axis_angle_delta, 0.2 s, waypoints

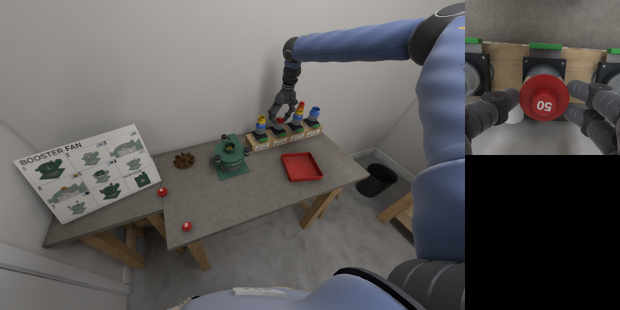R 908 -414 961, 1 1 -100, -20 98 0, 50, tips 0 -37 177, 15 36 178, -15 36 178. Base. Camera 137 -19 1536, 68 -11 -73, -16 -99 0

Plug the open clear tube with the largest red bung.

position: 0.0 -0.1 0.0; gripper: 5.6; thumb: 0.0 -0.3 0.0; index: 0.0 0.3 0.0; middle: 0.0 0.3 0.0
base: 0.0 0.0 0.0
